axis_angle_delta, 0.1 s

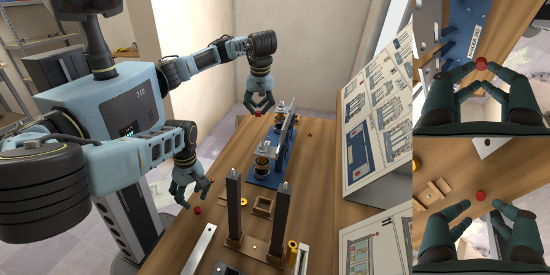R 306 -46 52, 0 0 -100, -50 -87 0, 35, tips 18 -25 131, 19 26 131, -19 25 131, -19 -25 131. L 403 289 194, -6 16 -99, -94 -34 0, 17, tips 19 16 131, 19 -16 131, -19 -7 127, -19 6 128. Base. Camera 583 -396 543, -42 72 -55, 89 45 -10

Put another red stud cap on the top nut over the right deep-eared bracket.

right position: 0.0 0.0 -0.6; rotation: -0.09 0.11 0.99 0.5; gripper: 3.5; thumb: 0.0 0.0 0.0; index: 0.0 0.0 0.0; middle: 0.0 0.0 0.0; ring: 0.0 0.0 0.0
left position: 0.0 0.0 0.0; gripper: 0.2; thumb: 0.0 -0.8 -0.3; index: 0.0 1.3 -0.5; middle: 0.0 0.2 -0.1; ring: 0.0 -0.2 -0.1
base: 0.0 0.0 0.0
